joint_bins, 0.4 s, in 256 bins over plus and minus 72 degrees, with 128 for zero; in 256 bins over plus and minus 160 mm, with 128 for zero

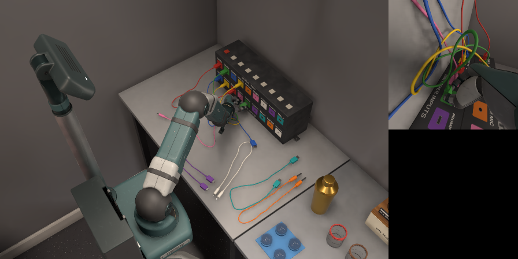R joints -32 60 91 -37 -70, 684 362 54, 85 -14 -52, 16 99 0, 5, tips 18 33 124, 17 61 126, 7 45 63. Torso joints 697. Base. Camera -116 -640 1497, 29 55 -78, 84 -54 -6

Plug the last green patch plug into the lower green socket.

128 128 128 128 128 0 128 128 128 128 129 128 128 128 128 128 128 128 128
